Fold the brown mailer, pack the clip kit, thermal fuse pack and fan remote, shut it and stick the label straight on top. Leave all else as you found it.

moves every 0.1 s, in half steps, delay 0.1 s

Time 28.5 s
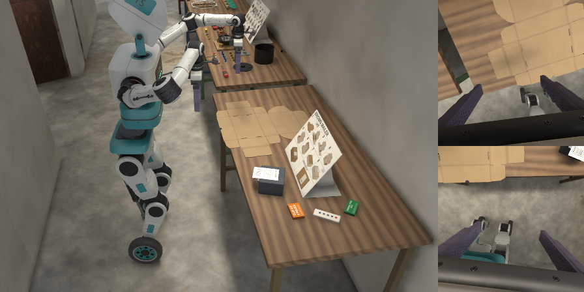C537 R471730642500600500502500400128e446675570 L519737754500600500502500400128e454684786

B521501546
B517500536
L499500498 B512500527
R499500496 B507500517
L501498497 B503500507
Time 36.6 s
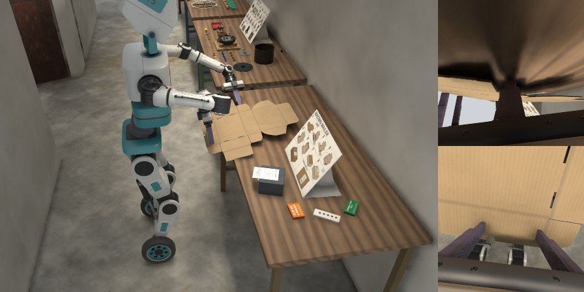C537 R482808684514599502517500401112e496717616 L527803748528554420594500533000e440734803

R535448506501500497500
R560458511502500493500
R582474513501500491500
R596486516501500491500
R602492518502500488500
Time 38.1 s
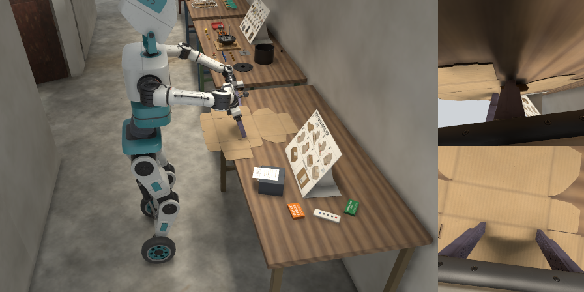C537 R525805692529595505517500401112e496715619 L526803748528553420594500533000e440734803

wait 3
L504502499
hold
L504502499
hold
hold
L507482480504506500500
L512464461507514502500
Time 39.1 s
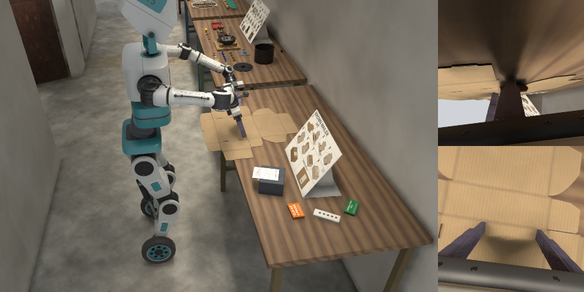C537 R525805692529595505517500401112e496715619 L527803748528553420594500534000e440734802

L515458451510520503500
L513464450512520504500
L511474446517516504500
L511490440521510505500
L513508439526506505500
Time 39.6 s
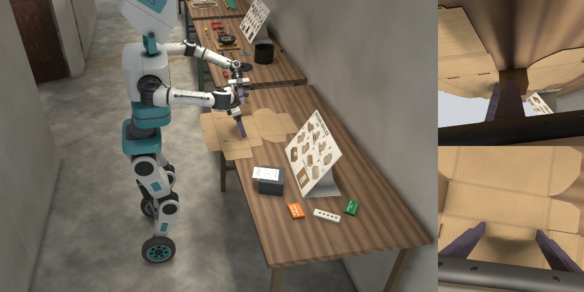C537 R525805692529595505517500401112e496715619 L529794735515562423598499518000e450727798

L510524444530502505500e542462464
L509542451535500506500e544462455
L509550462537500507500
L505534481523500504500
L499506496
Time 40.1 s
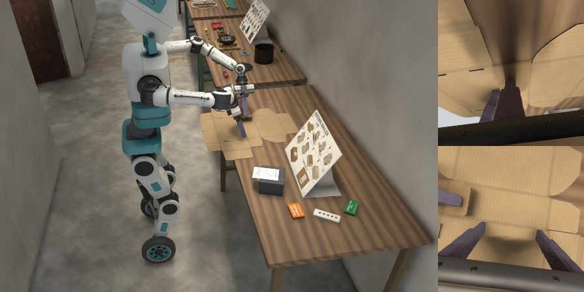C537 R525805692529595505517500401112e496715619 L532801721509583445599500516000e462718786

L475474518493498498500
L450452532483498496500
L421462529481496495500
L399486516480494493500
L388504499484492493500
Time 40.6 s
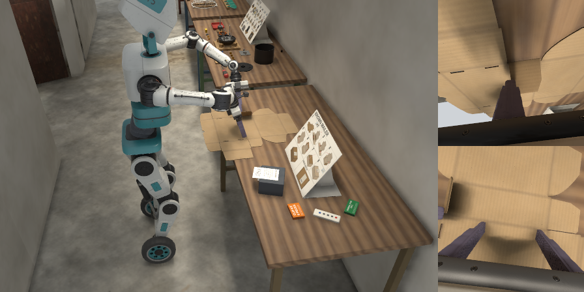C537 R525805692529595505517500401112e496715619 L518794725514578439598497519000e446714804

L385512485490492495500e424492552
L386516472493492498500e441482536
L390518466496492500500e456486524
L405514466496494500500e467496515
L422512471496494500500e473500513
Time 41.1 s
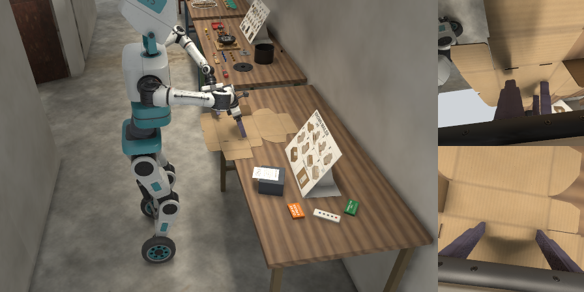C537 R525805692529595505517500401112e496715619 L490798721522573435596495527000e431711813

L427514473496496501500e472516511
L424514470496496501500e455542516
L422516471496494500500e438560516
L432516475497492499500
L463516482499492496500
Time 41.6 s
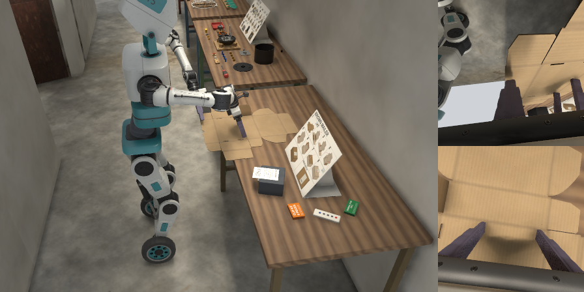C537 R525805692529595505517500401112e496715619 L466801712527570434594495533000e416722817

L489518489498494494500
L499518492498494494500
L502518493500492494500
L501518491500494494500
L502516488498494494500e482536492
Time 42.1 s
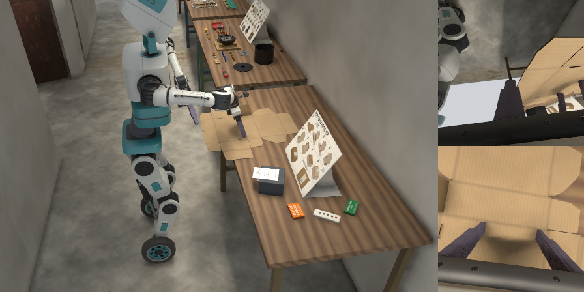C537 R525805692529595505517500401112e496715619 L462805709535568435591491539000e412730816

L503516490498492494500e467544492
L500516489498492494500e454552486
L500516489498494494500e441556480
L503518492499492492500e430560474
L515522494501490491500e422570460
